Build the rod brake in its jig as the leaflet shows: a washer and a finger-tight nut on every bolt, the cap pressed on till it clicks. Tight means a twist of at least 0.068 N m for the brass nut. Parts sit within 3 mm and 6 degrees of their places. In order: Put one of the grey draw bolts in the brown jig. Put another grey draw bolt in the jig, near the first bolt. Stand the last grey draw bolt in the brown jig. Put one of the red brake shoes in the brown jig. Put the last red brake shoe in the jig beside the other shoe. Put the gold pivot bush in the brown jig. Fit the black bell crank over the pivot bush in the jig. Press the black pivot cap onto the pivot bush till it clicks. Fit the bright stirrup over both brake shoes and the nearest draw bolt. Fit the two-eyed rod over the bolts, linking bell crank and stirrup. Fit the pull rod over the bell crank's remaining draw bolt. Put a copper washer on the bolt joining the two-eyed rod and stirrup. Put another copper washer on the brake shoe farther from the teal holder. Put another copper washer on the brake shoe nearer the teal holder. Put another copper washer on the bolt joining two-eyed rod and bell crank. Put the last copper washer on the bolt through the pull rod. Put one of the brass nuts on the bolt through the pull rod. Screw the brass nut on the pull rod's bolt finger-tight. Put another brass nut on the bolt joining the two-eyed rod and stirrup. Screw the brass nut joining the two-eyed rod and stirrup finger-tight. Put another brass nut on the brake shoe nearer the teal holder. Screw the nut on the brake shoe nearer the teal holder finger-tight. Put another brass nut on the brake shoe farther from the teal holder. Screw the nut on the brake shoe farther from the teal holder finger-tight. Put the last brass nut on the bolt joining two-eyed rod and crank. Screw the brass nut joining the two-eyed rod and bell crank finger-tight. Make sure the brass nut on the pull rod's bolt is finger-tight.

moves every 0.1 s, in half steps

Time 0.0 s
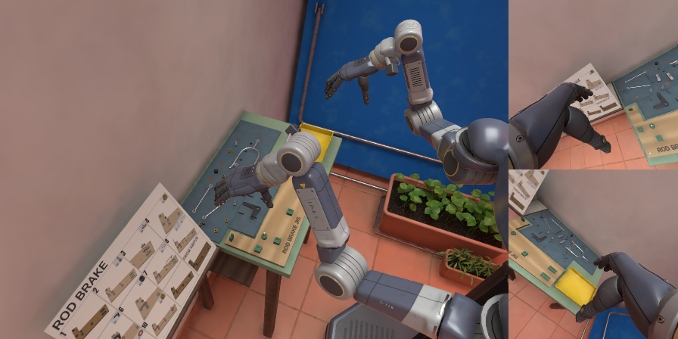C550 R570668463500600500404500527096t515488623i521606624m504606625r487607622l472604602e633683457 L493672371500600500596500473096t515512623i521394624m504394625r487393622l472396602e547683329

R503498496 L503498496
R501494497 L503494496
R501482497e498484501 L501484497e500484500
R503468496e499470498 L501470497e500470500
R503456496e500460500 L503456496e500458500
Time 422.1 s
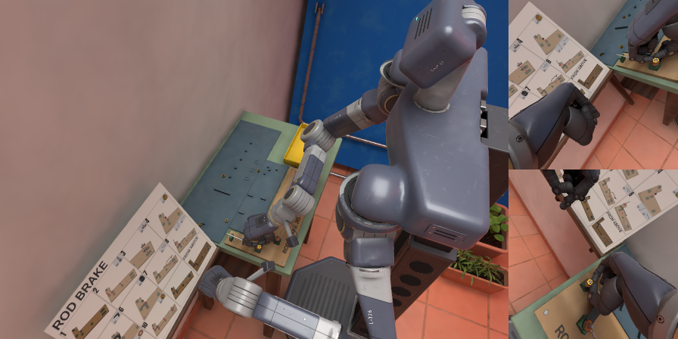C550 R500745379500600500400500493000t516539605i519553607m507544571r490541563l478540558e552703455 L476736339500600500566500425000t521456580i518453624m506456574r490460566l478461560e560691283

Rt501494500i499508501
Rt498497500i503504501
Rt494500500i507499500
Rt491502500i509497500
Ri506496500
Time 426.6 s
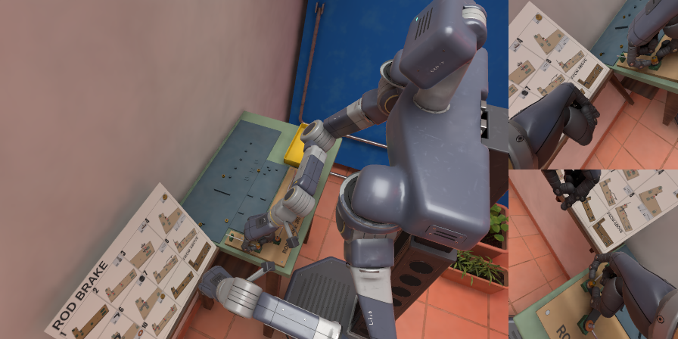C550 R501745378500600500400500492001t508534606i527557608m507544571r490541563l478540558e552703455 L476736339500600500566500425000t521456580i518453624m506456574r490460566l478461560e560691283

Rt504507499i497493498
Rt505507499i496493498
Rt505504499i497496499
Ri497497498
Rt505503499i497497498
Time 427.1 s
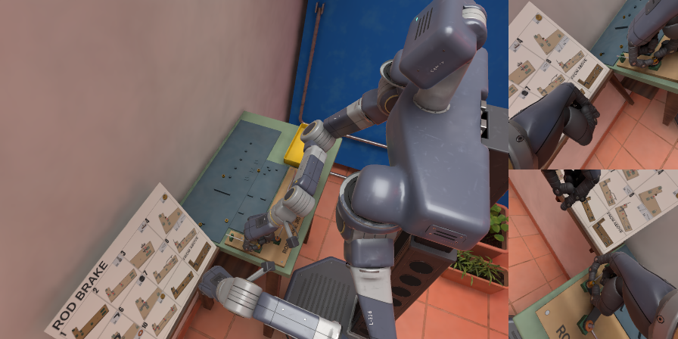C550 R500745378500600500400500493000t511538606i524553608m507544571r490541563l478540558e552703455 L476736339500600500566500425000t521456580i518453624m506456574r490460566l478461560e560691283

R503500501t505503498i497497498
Rt506503498i497497498
Rt506504497i497497497
Rt506504497
Ri498496498
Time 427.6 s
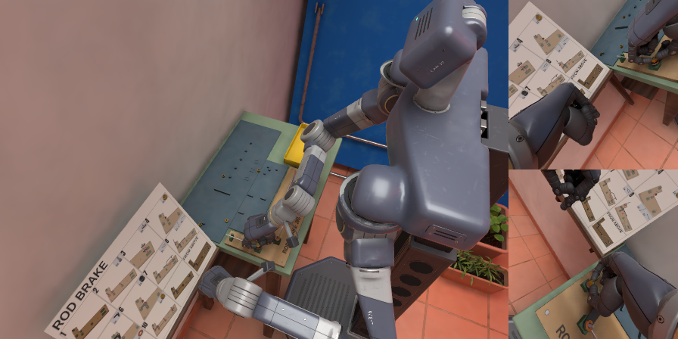C550 R500745378500600500400500493000t515536606i520555608m507544571r490541563l478540558e552703455 L476736339500600500566500425000t521456580i518453624m506456574r490460566l478461560e560691283

hold
Rt502499500i499502500
Rt502498500i500505500
Rt501498500
Rt497499500i502503500
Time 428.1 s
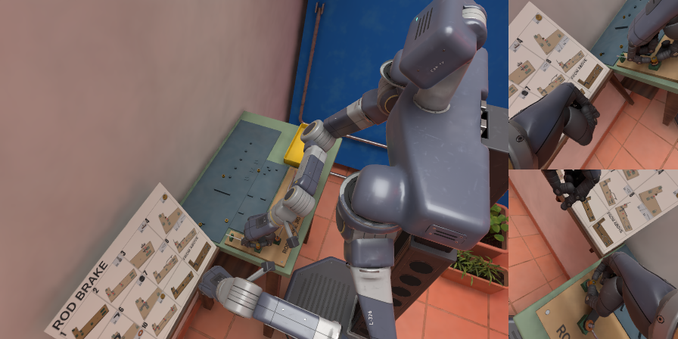C550 R501745378500600500400500492003t518533606i519559608m507544571r490541563l478540558e552703455 L476736339500600500566500425000t521456580i518453624m506456574r490460566l478461560e560691283

Rt493500500i506500500
Rt490501500i508497500
Rt492502500i507496500
Rt497504499i503495499
Rt502506499i498494499
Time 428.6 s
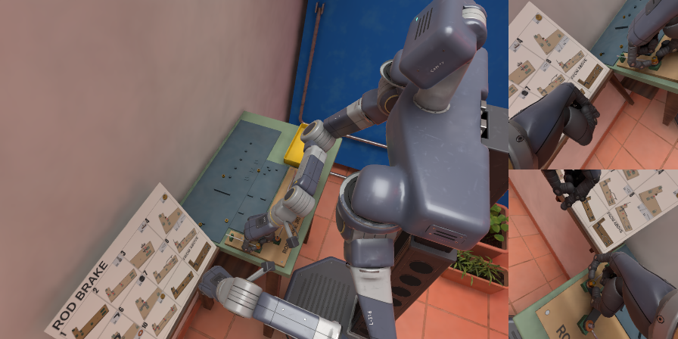C550 R501745378500600500400500493000t508535606i527556608m507544571r490541563l478540558e552703455 L476736339500600500566500425000t521456580i518453624m506456574r490460566l478461560e560691283

Rt505507499i495493498
Rt505505499
Rt505503499
Ri498496498
Rt505503498
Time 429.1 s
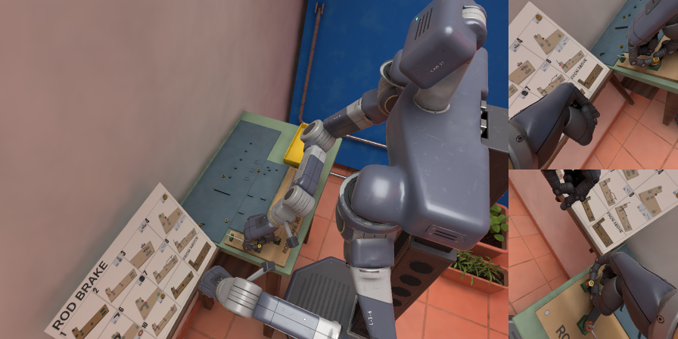C550 R500745378500600500400500493000t512539606i523552608m507544571r490541563l478540558e552703455 L476736339500600500566500425000t521456580i518453624m506456574r490460566l478461560e560691283

Ri498498498
Rt504501498i497499498
Rt505501499
Ri498499499
Rt504502499
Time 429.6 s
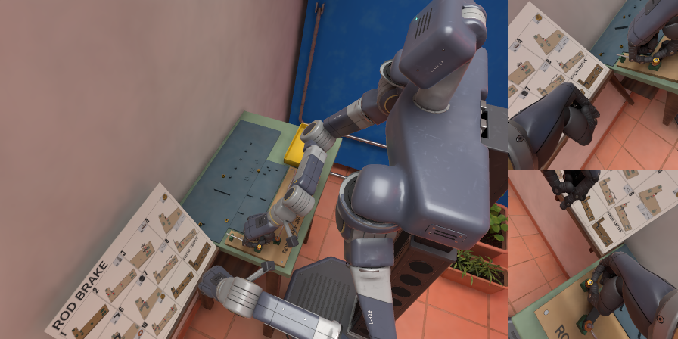C550 R500745379500600500400500493000t516539605i520552606m507544571r490541563l478540558e552703455 L476736339500600500566500425000t521456580i518453624m506456574r490460566l478461560e560691283

Rt502496501i499504502
Rt502495501i499507502
Rt502494501i499508502
Rt500496500i501506501
Rt496499500i505502500
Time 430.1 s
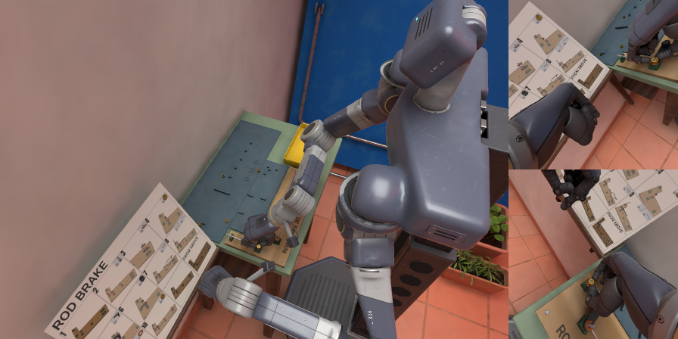C550 R501745378500600500400500492003t518533606i519559608m507544571r490541563l478540558e552703455 L476736339500600500566500425000t521456580i518453624m506456574r490460566l478461560e560691283

Rt492501500i508498500
Rt491502501i508497500
Rt495503500i504496500
Rt500505500i499495499
Rt504507498i496493498
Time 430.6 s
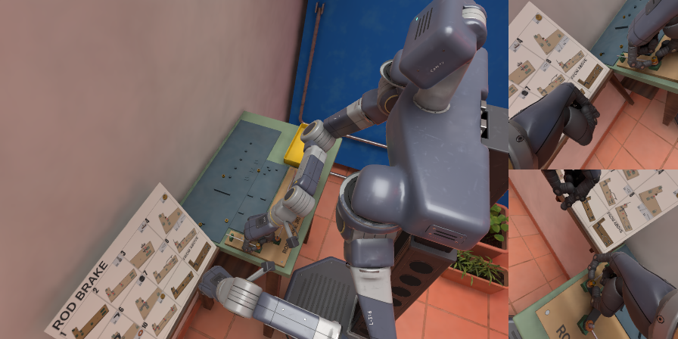C550 R501745378500600500400500493000t509536606i527556608m507544571r490541563l478540558e552703455 L476736339500600500566500425000t521456580i518453624m506456574r490460566l478461560e560691283

Rt504507498i495493498
Rt505504499i497495498
Ri497496498
hold
Rt505503498i497497498
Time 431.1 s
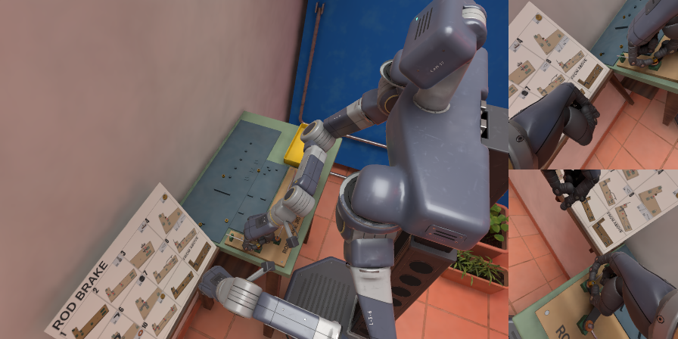C550 R500745378500600500400500493000t511538607i524554608m507544571r490541563l478540558e552703455 L476736339500600500566500425000t521456580i518453624m506456574r490460566l478461560e560691283

Rt506503498i497497498
Rt505502498i497498498
Rt505502498
hold
Rt504502499i499499500
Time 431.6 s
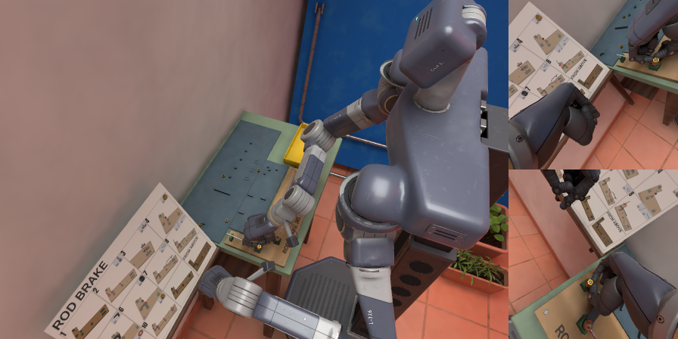C550 R500745379500600500400500493000t516539605i520552607m507544571r490541563l478540558e552703456 L476736339500600500566500425000t521456580i518453624m506456574r490460566l478461560e560691283

Rt502496501i498506502
Rt502494501i498509502
Ri499508501
Rt498497500i503504501
Rt493500500i507499500
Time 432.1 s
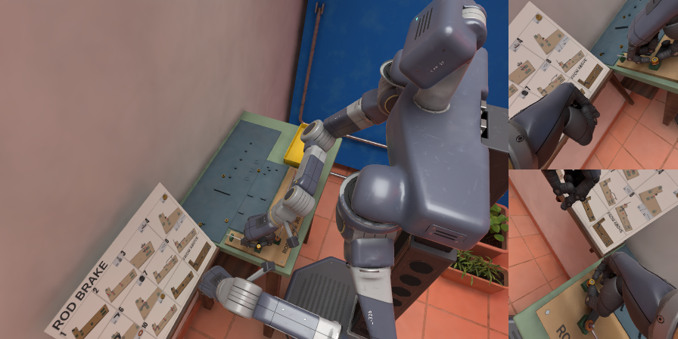C550 R501745378500600500400500492004t517533606i519560608m507544571r490541563l478540558e552703455 L476736339500600500566500425000t521456580i518453624m506456574r490460566l478461560e560691283

Rt490502500i509497500
Rt493503500i506496500
Rt498504499i501495499
Rt503506499i497494498
Rt505507499i496493498
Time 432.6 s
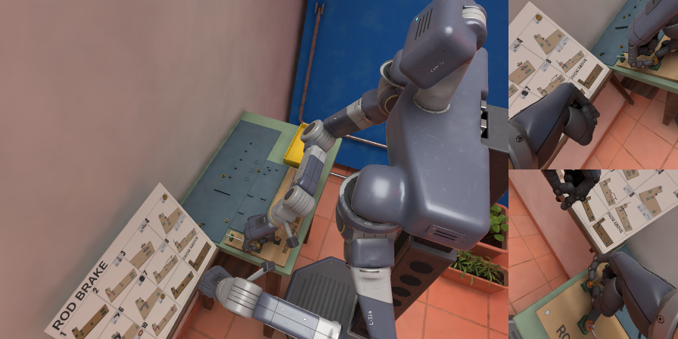C550 R501745378500600500400500493000t508536605i527555608m507544571r490541563l478540558e552703455 L476736339500600500566500425000t521456580i518453624m506456574r490460566l478461560e560691283

Rt505505500
Ri497496498
R503500501t505503499
Rt505503498i496497498
Rt506503498
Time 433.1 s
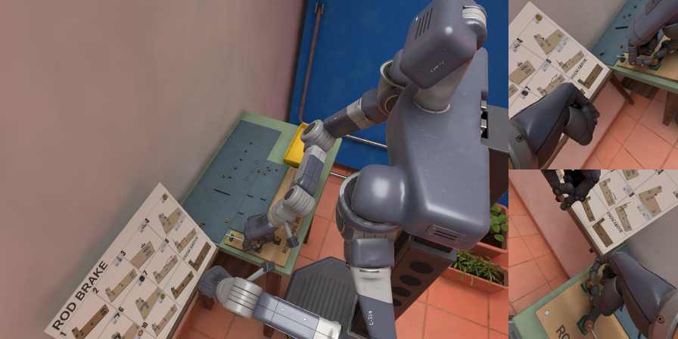C550 R500745378500600500400500493000t511538607i524554608m507544571r490541563l478540558e552703455 L476736339500600500566500425000t521456580i518453624m506456574r490460566l478461560e560691283

Rt506503497i497497497
Rt505502498i498498498
hold
Rt504502499
Rt502496501i499504502
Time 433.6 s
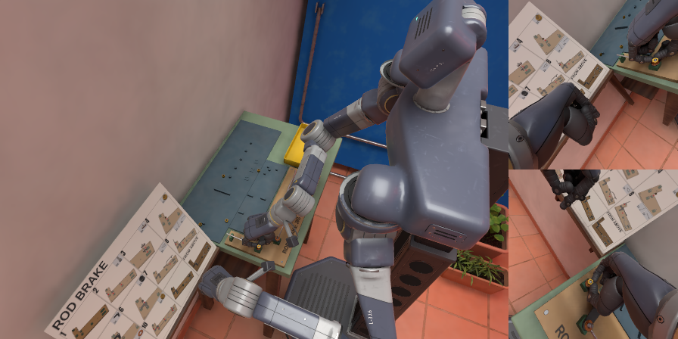C550 R500745379500600500400500493000t516538605i519553606m507544571r490541563l478540558e552703455 L476736339500600500566500425000t521456580i518453624m506456574r490460566l478461560e560691283

Rt502495501i498507502
Ri499508502
Rt499497500i502506501
Rt494500500i506501500
Rt490501500i508498500
